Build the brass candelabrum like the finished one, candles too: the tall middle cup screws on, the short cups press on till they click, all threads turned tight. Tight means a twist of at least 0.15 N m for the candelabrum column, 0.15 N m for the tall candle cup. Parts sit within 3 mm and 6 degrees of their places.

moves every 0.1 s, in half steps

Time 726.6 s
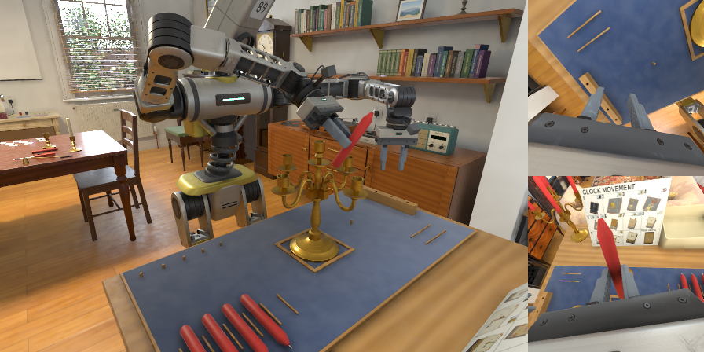C520 R550542414557563447435495424019e459489411 L601578472500600500401500514043e590521544

R540482613472490465500
R534496612474490465500e576502564
R527504603475490467500e575510568
R518512580479492472500e560516557
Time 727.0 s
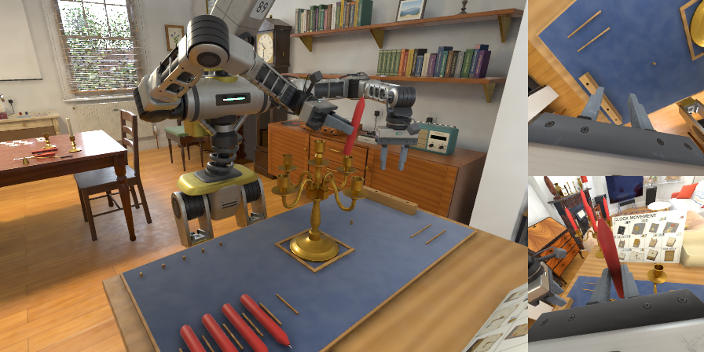C520 R558540438574535442440495420019e475489424 L601578472500600500401500514043e590521544

R508514553484494478500e544518543
R503510524491496487500
hold
hold
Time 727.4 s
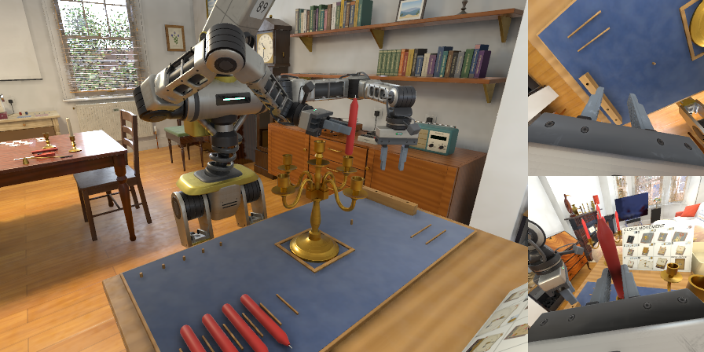C520 R560542448580519443442496418019e481492430 L601578472500600500401500514043e590521544

R500500500
hold
R502504500
R502508500
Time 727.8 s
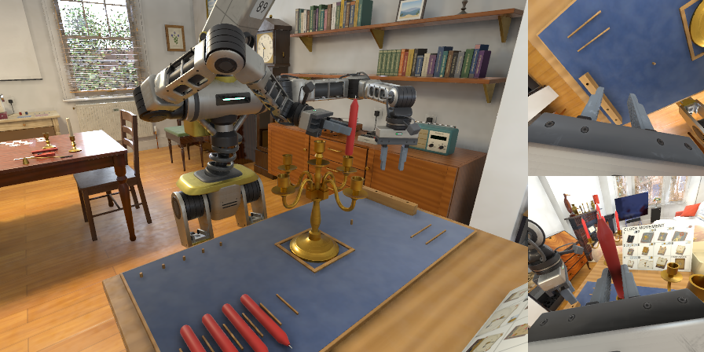C520 R560542448580519443442496418019e481492430 L601578472500600500401500514043e590521544

R502512500
R500512500
R500512500
R500512500
